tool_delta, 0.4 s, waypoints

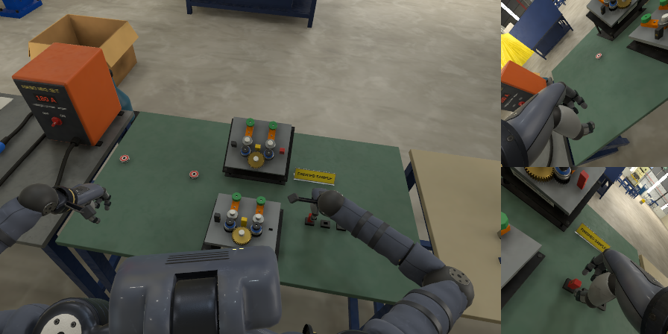R 246 870 592, 0 100 0, 16 0 99, 19, tips 15 23 124, 15 71 126, 6 43 74, -10 40 66, -21 39 59. L -396 765 500, 0 100 1, -30 1 -95, 17, tips 15 -25 125, 15 -69 126, 7 -43 74, -10 -40 66, -21 -39 59. Base. Camera 938, 3 74 67, 100 -4 0

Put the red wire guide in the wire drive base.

R500500520500500501501t500500500i500500500m500501500r500500500l500500500 L500500500500500500501t500500500i501500500m500500500r500500500l500499499 B500500500
